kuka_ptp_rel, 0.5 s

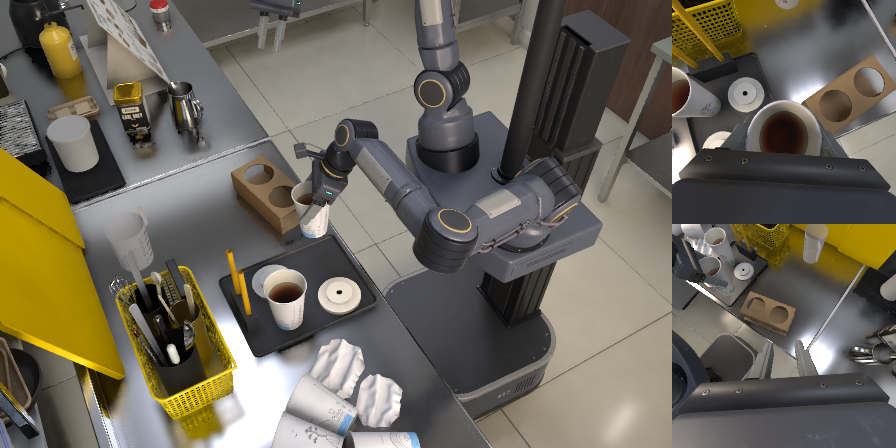R joints 56 2 22 83 15 77 98, 418 -419 1136, 40 36 -84, 68 -74 0, 30. L joints 9 68 73 103 80 -77 67, 489 -64 956, 47 -20 -86, -40 -92 -1, 80. Torso joints 497. Base. Camera 831 863 2009, -27 -60 -75, -90 43 -2

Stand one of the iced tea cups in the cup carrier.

R: PTP_REL {A1 0.01, A2 0.00, A3 -0.01, A4 0.05, A5 0.01, A6 -0.04, A7 -0.03}
L: PTP_REL {A1 -11.73, A2 5.22, A3 -0.44, A4 -14.59, A5 2.79, A6 2.46, A7 -14.49}
L: GRIP(75.3)
